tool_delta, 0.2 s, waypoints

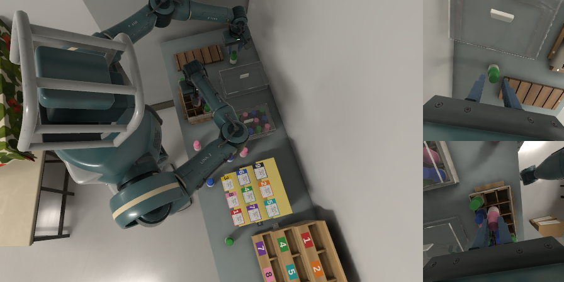R -67 1054 501, 0 100 0, -96 0 -28, 20. L 102 1071 739, 1 100 -1, -96 0 -26, 37. Base. Camera 1973, 0 96 28, 100 0 0

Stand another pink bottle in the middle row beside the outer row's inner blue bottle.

R500500522500500500480 L500500514 B500500500
